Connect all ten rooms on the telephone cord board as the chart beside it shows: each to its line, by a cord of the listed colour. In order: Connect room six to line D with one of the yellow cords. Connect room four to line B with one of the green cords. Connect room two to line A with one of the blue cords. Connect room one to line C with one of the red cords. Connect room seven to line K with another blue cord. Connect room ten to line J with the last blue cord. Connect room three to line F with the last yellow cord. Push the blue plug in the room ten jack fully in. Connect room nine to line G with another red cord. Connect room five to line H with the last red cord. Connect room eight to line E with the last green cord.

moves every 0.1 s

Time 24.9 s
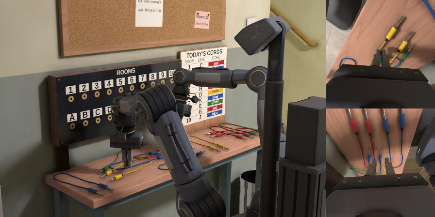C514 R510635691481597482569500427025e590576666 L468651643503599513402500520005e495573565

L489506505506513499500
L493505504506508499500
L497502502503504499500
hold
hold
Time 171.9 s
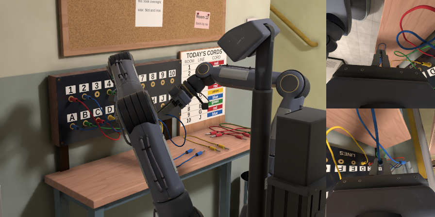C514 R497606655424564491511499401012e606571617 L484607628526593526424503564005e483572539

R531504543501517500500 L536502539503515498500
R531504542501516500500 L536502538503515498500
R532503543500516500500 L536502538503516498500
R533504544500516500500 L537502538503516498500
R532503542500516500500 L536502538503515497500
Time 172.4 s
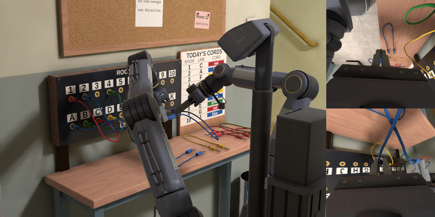C514 R514609680425564515480499402012e610571612 L504608650536591521446502584005e486579563

R532503542500516500500 L535502537503514497500
R530504542500516500500 L528502529503511498500
R529505542501517499500 L521501521502508499500
R523506540501517499500 L510499510501505500500
R514508536500517500500 L503499502
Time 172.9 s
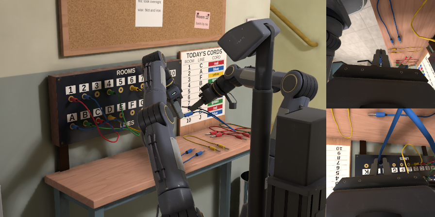C514 R530612703433565537451500413012e609571613 L518610664542589516463501593005e495591584

R501512533500517500500
R491514529501517500500
R486513522501514500500
R487510514501510500500
R493504506501505500500
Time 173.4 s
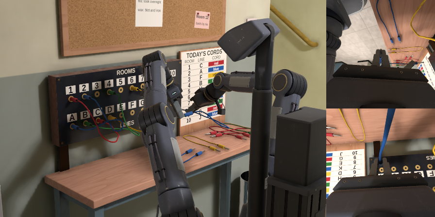C514 R527619718446565554429500430012e603572622 L518610664542589516463500593005e495591584

R498500501500502500500
R500499498
hold
hold
hold
L499499498
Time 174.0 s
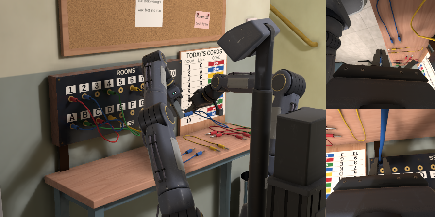C514 R527620719447565555428500431012e603572623 L518609664542589516463500593005e495591584

L498500497
R499498498
L500499498501500499500
hold
hold
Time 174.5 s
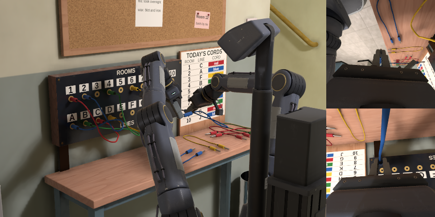C514 R526619718447565555428500431012e603572623 L517610664543589517463500593005e494590583

hold
hold
R497496503
R492493507
R487490511
R485488514
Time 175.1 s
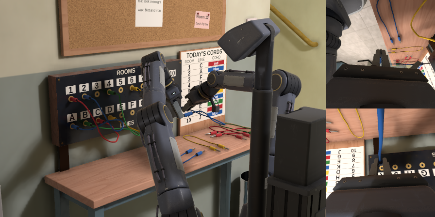C514 R522616723447565555428500431012e600573626 L517610664543589517463500593005e494590583

R486490514
R488495511
R490498509
R491499508
R491499508
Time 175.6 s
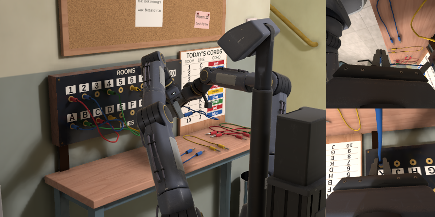C514 R516615729447565555428500431012e594575633 L517610664543589517463500593005e494590583

R491499508
R490499510
R490499510
R489499511
R491499509
